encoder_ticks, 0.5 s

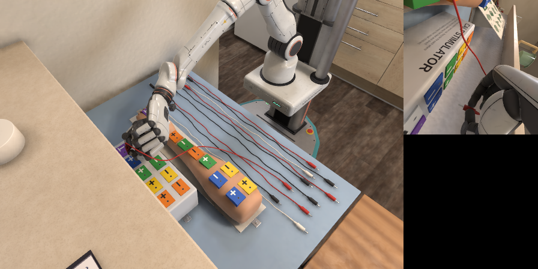R joints 6 28 94 105 44 139, 890 38 192, 95 -16 -25, 17 99 2, 0, tips 25 52 154, 26 79 157, 9 62 100, -14 58 89, -30 56 80. Torso joints 362. Base. Camera 1013 553 860, -39 -48 -79, -74 67 -3
2111,2367,3119,3242,2547,3629,0,25,52,154,26,79,157,9,62,100,-14,58,89,-30,56,80,362,0,0,2048

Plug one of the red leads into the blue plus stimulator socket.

2114,2406,3138,3292,2586,3548,0,26,56,152,27,76,155,9,62,100,-14,58,89,-29,56,80,362,0,0,2048
